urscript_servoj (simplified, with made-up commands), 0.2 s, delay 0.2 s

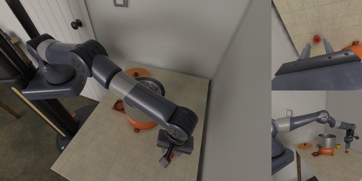R joints 38 83 17 0 80 -110, 602 -423 64, 1 0 -100, -95 31 -1, 46. Torso joints 524. Camera 493 -596 621, -2 67 -74, 100 -4 -6
servoj([0.6653, 1.4481, 0.2899, 0.0070, 1.3924, -1.9232])
rq_move(149)
set_torso([0.524])

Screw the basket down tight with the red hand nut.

servoj([0.6636, 1.4545, 0.2929, 0.0066, 1.3828, -1.9472])
